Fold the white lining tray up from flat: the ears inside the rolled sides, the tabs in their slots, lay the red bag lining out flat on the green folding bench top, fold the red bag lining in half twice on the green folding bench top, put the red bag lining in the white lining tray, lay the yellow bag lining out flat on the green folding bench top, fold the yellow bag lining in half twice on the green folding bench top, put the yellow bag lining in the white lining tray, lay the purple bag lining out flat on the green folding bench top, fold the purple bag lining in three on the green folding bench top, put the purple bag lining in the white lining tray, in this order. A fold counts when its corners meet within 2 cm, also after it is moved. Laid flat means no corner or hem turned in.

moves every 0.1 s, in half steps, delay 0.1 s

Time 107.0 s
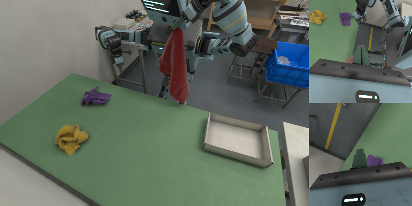C547 R436646463500600500536500407000e397603528 L520563435436571529541500591002e606582422

L516578546
L510606529e555560489
L507624516e558566492
L507630510e553568494
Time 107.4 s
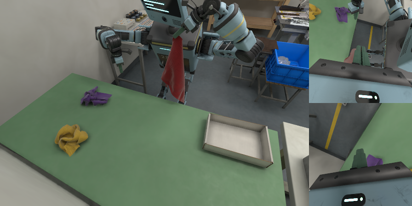C547 R436645463500600500536500407000e397603529 L523584444435571528541501591002e619594421

L507632510e548568499
L505630511e547566503
L504630510501500499500e541562505
L504630507506500497500e534560507
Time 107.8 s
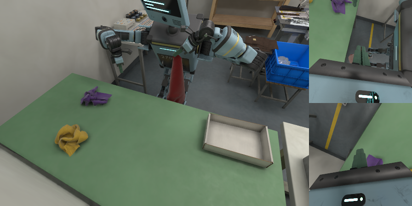C547 R436646463500600500536500407000e397603529 L524609446435571529541500591002e627605421

L503628503511500495500e527556508
L503626500514500492500e520554506
L501626499519500491500e513556505
L500624497519500491500e506556503
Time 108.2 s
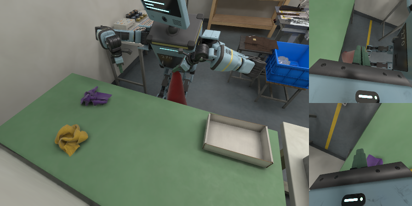C547 R436645463500600500536500407000e397603529 L525640446439570537541488591002e633621422

L499624496519500491500e503556503
L496616490523500489500e492554500
L491604481527500488500e478548494
L487584468532500484500
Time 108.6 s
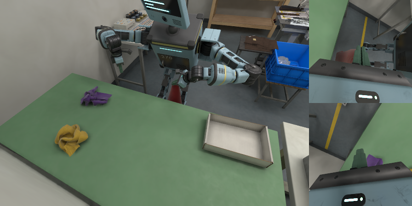C547 R436645463500600500536500407000e397602529 L524662445443568547540472587002e633630423

L481564457533500483500
L477542450529500487500
L476526446521500491500
L475512441514498492500
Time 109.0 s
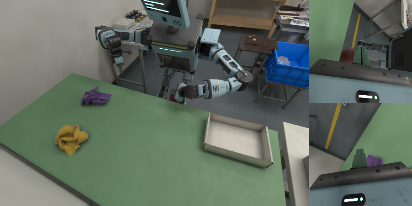C547 R436645463500600500536500407000e397603528 L519675434451560563536448578002e621639419

L472504441510498493500
L471500440506500497500
L472500438504500499500e447496484
L473500440
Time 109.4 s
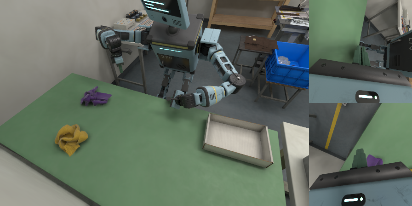C547 R436645463500600500536500407000e397603528 L513675421452558566534443575002e610641415

L475500444
L480500456
L487500468
L493500484
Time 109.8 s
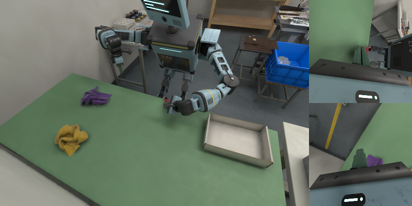C547 R436645463500600500536500407000e397603528 L509675411452558566534443575002e602640414

hold
hold
hold
B502500500
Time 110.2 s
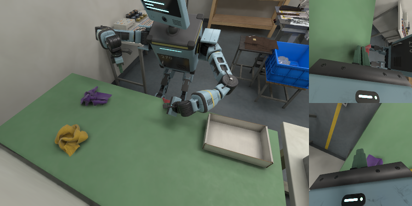C547 R436645463500600500536500407000e397603528 L508675410452558566534443575002e601640414

B510500500
B522500500
B535500500
B545500501
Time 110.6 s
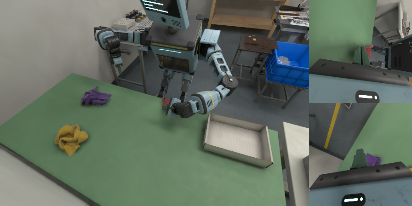C547 R433645456500600500536500407000e394603521 L505675403452558566534443575002e598640406

B554500501
B561500501
B564501501
B564501501
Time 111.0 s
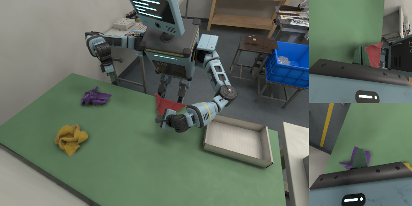C547 R422646432500600500536500407000e384603498 L495675380452558566533443575002e588640383

B562500501
B558500501
B551500501
B541500500
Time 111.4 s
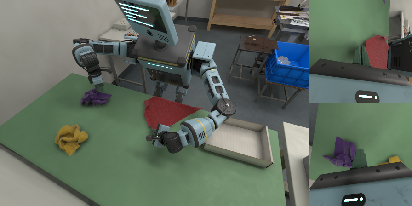C547 R412646409500600500537500407000e373603474 L485675356452558566533443575002e578640361

B529500500
B516500500
hold
hold
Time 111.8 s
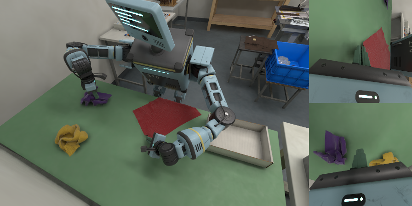C547 R409646401500600501537500407000e370603466 L482675349452558566533443575002e575640353

B500500500
hold
hold
L495500491503490494500
